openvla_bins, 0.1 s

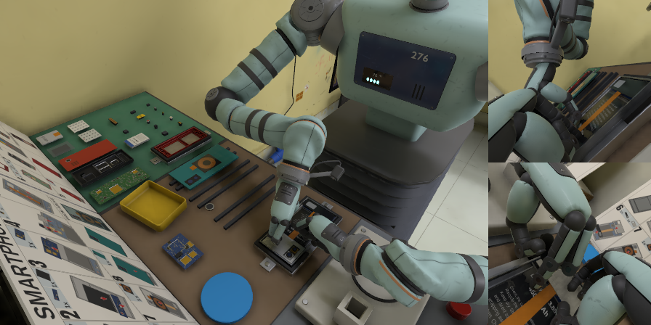R 73 148 635, -6 82 58, -47 49 -74, 8, tips 14 25 90, 15 54 92, 5 36 63. L 118 148 623, -34 40 85, 62 78 -12, 0, tips 18 -37 67, 14 -44 105, 5 -37 62. Base. Camera 537, 1 -77 -64

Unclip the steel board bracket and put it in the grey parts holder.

128 128 127 128 128 128 25 128 128 128 128 128 128 128 128 128 128 128 128 128 128 128 0 128 128 128 128 128 128 128 128 128 128 128 128
